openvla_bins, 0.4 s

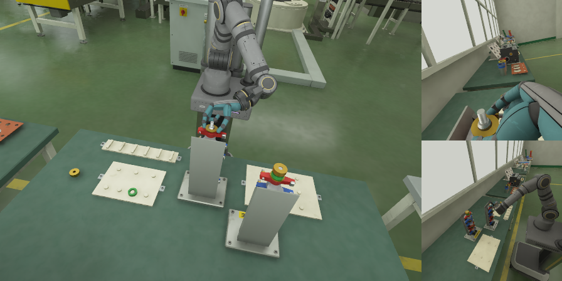R 3 -40 684, -37 89 -25, -92 -33 19, 20, tips 13 16 104, 13 61 106, 5 36 58. Base. Camera 721, 10 -74 -66

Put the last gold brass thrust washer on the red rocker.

128 129 128 128 128 128 69 127 123 128 127 133 129 128 128 128 128 128 128
